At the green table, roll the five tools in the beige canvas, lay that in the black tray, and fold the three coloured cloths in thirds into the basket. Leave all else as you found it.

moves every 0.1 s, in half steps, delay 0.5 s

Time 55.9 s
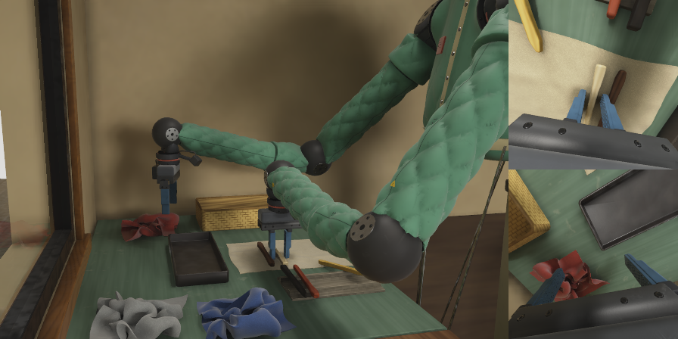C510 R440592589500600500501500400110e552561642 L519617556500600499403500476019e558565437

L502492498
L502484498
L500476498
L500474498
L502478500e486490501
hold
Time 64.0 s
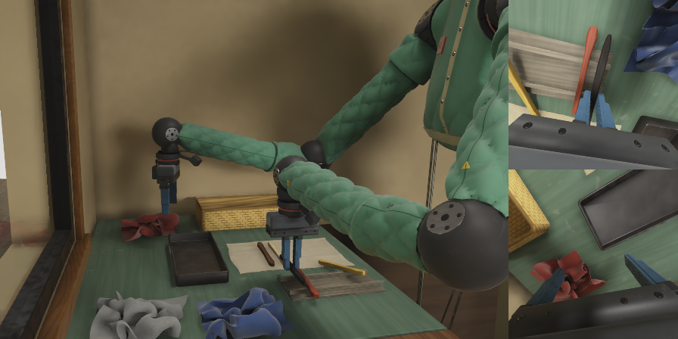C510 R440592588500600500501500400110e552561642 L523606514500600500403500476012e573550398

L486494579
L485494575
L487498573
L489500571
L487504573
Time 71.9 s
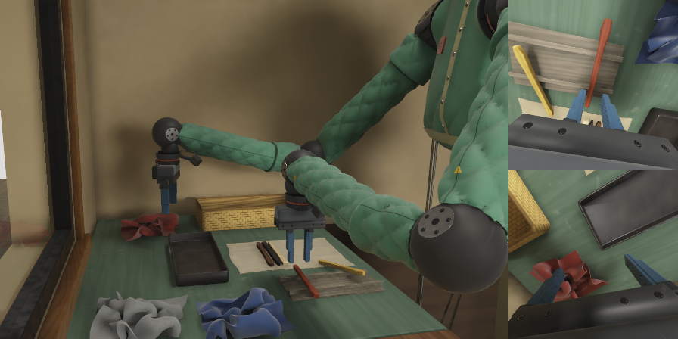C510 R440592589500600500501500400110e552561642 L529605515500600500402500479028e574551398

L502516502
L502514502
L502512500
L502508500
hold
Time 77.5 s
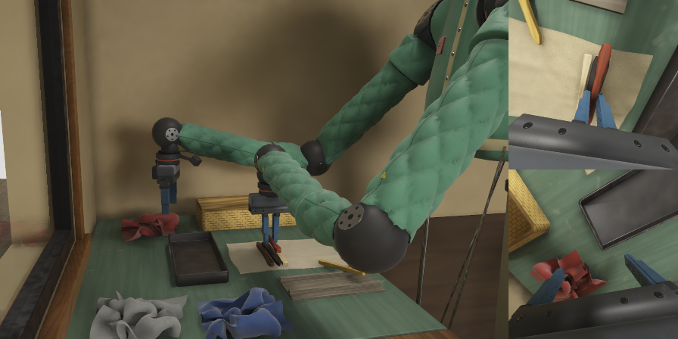C510 R440592589500600500501500400110e552561642 L511607559500600500403500477013e552562440

L500512500
L502512500
hold
hold
hold
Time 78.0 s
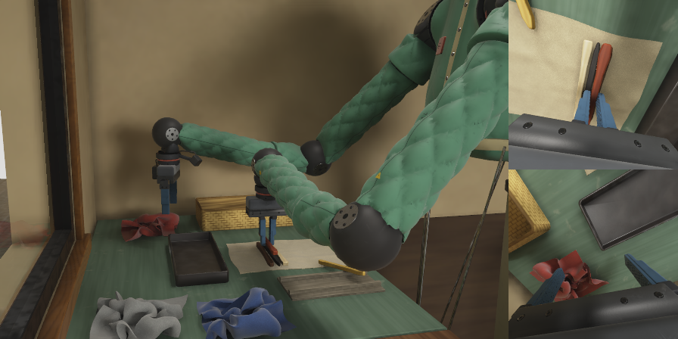C510 R440592589500600500501500400110e552561642 L510610562500600501403500477013e552563443

L500498498
hold
L502500498
L502502498
L502502498
L502502500
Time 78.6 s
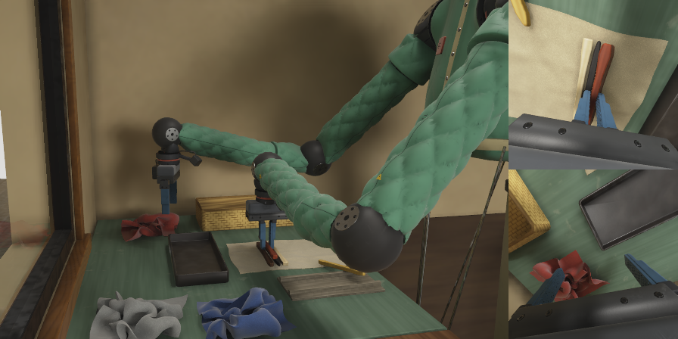C510 R440592589500600500501500400110e552561642 L510612562500600501403500477013e552563443

L502502500
L502504500
L502502498
L502502498
L502502498
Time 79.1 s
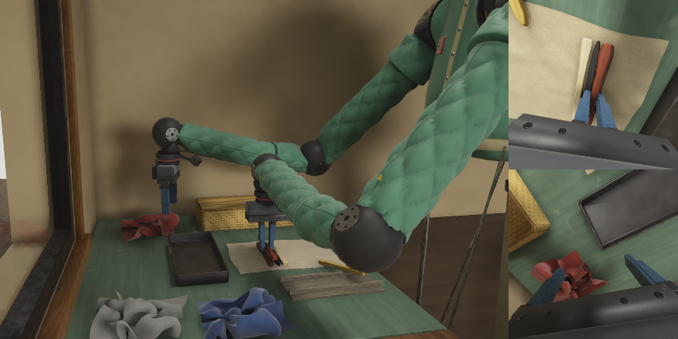C510 R440592589500600500501500400110e552561642 L510613562500600501403500477013e553563443

L502502498
L502498498
hold
hold
hold
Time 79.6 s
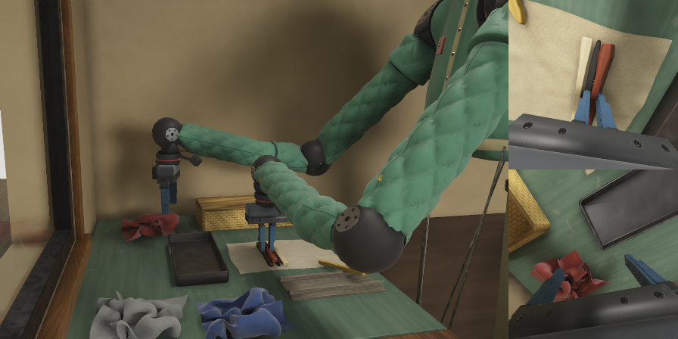C510 R440592589500600500501500400110e552561642 L510614562500600501403500477013e553563444

hold
hold
L504498500
L504496500500500500514
L502496498500500500506
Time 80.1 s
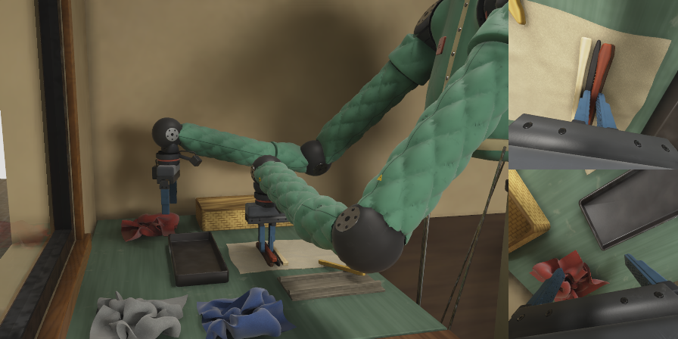C510 R440592589500600500501500400110e552561642 L510614562500600500403500477013e553563443

L502496498
hold
hold
hold
L502496498
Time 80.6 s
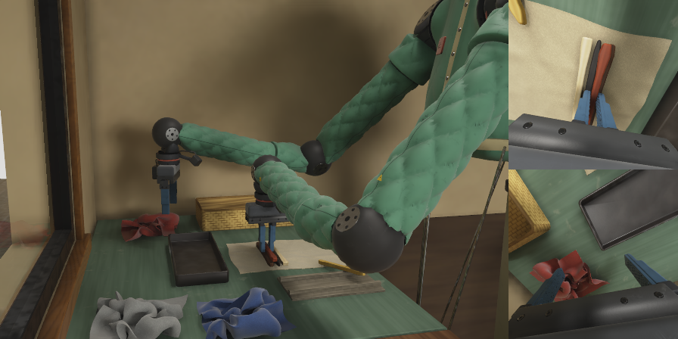C510 R440592589500600500501500400110e552561642 L510614562500600500403500477013e553563444

L502486498
L502474498
L500470500
L500470498
L502480498
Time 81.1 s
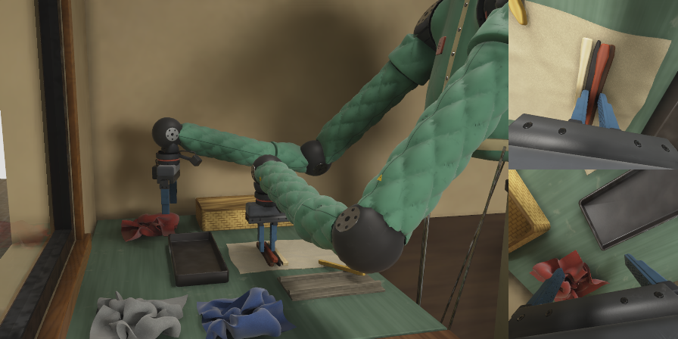C510 R440592589500600500501500400110e552561642 L510614562500600500403500477019e553563444

hold
hold
hold
hold
hold
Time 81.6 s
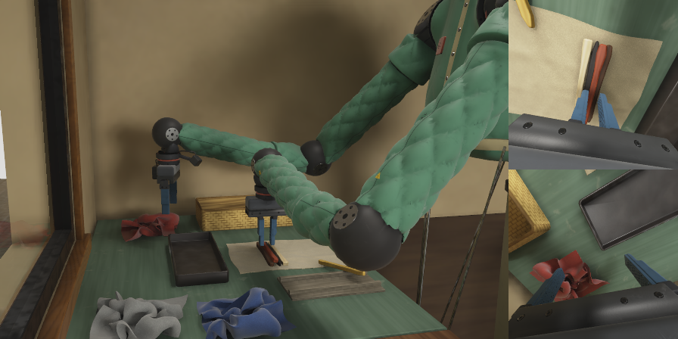C510 R440592589500600500501500400110e552561642 L510608562500600500403500477019e551562443

L502496498
L502496496
hold
L502498498
hold
L502496498
L506488496
L510480494
L516480489
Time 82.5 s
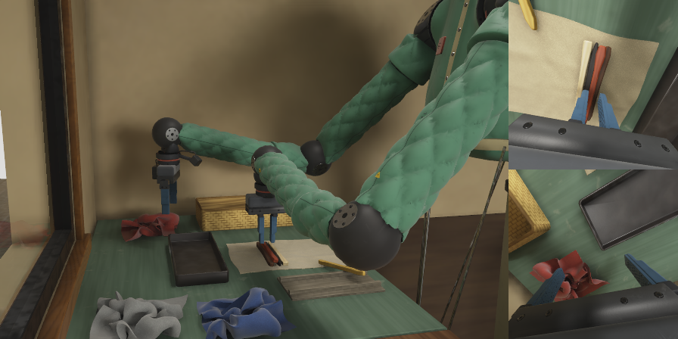C510 R440592589500600500501500400110e552561642 L510608562500600500403500477019e551562443

L523482485
L533486480498498500500
L539490476498494500505
L551492468496492498500
L562492459494490498508
L572494453494486498500
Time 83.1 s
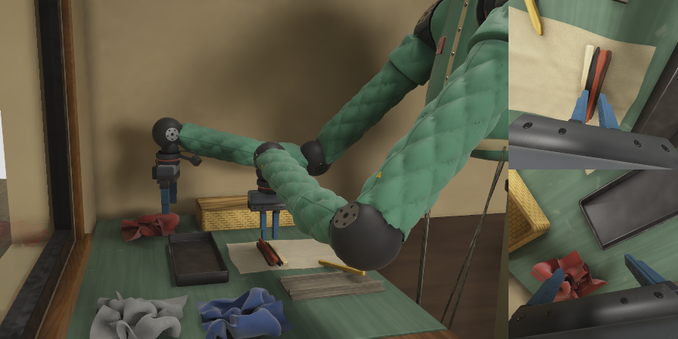C510 R440592589500600500501500400110e552561642 L513604560500600500403500477019e552562441

L574494449492484498504e532506461
L574494451492484498500e510486458
L572496453492484498500e500478456
L562498459492486498500e494474460
L554498464494488498500e490474466
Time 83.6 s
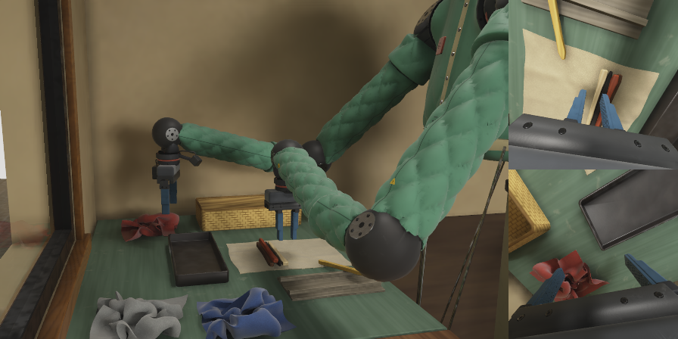C510 R440592589500600500501500400110e552561642 L527603551501600497405499469027e559564433

L543498470494490500500e497482474
L537500474496492500500
L533504478496494498500
L529506481496494498500
L525508483498494500500
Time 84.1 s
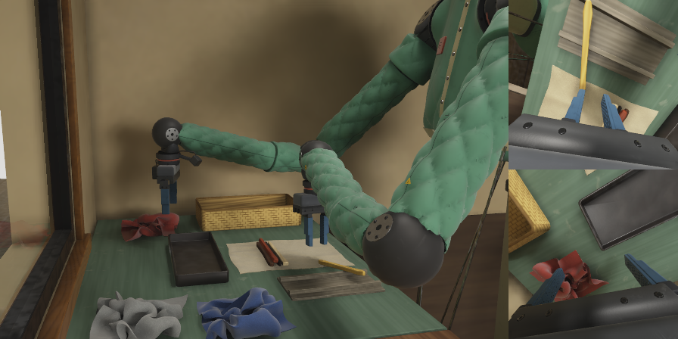C510 R440592589500600500501500400110e552561642 L544602540502600490410498457031e561560422

L523512483498494500500
L519514485498494500500
L516512489498496500500
L510506496
hold
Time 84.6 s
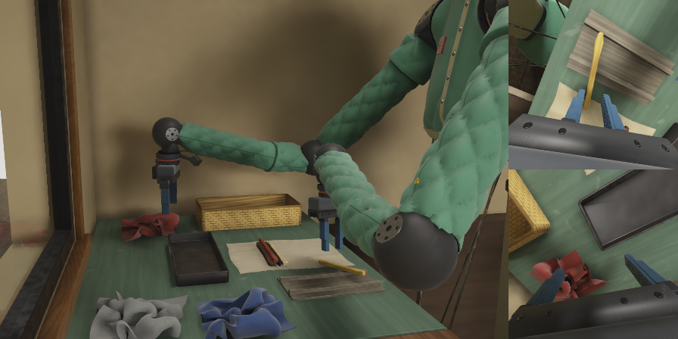C510 R440592589500600500501500400110e552561642 L552604535503599487413497451031e565560418

L502500500
hold
hold
hold
L502504498
